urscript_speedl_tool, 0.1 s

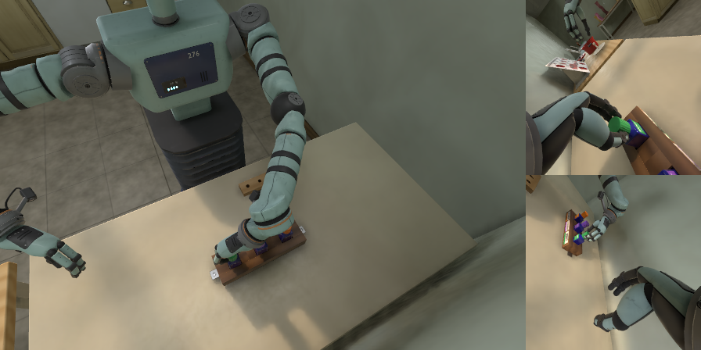R -388 517 117, 14 92 -36, 94 -24 -26, 45, tips 13 10 105, 21 67 105, 5 68 105. L -71 622 172, -1 100 0, 90 0 44, 22, tips 14 -22 105, 21 -56 106, 5 -56 105. Base. Camera 724, 1 83 55, 100 -1 0

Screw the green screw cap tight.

speedl(in_tool([0.000, 0.000, 0.000, 0.00, 0.00, 0.00]), a=5) # right
rq_move(113) # right
set_thumb([0.000, 0.000, 0.000]) # right
set_index([0.000, 0.000, 0.000]) # right
set_middle([0.000, 0.000, 0.000]) # right
speedl(in_tool([-0.007, 0.002, -0.012, -0.07, -0.04, -1.32]), a=5) # left
rq_move(176) # left
set_thumb([-0.001, 0.023, 0.003]) # left
set_index([0.002, -0.016, 0.002]) # left
set_middle([0.000, -0.017, 0.001]) # left
set_base([0.000, 0.000, 0.00])
